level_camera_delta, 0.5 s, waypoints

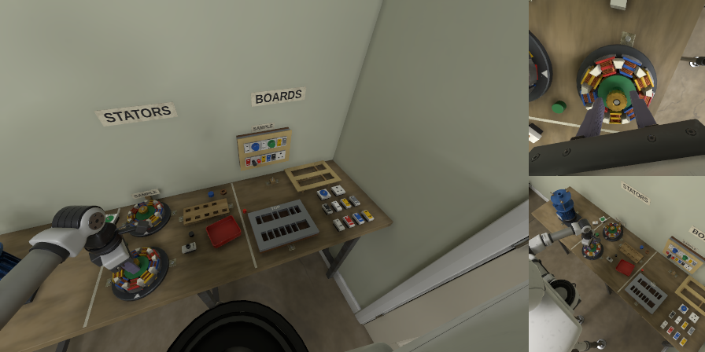R -396 568 228, 0 100 0, 70 0 -72, 42. Base. Camera 642, 0 68 73, 100 0 0

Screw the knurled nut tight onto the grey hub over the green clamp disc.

R501500500500368501500
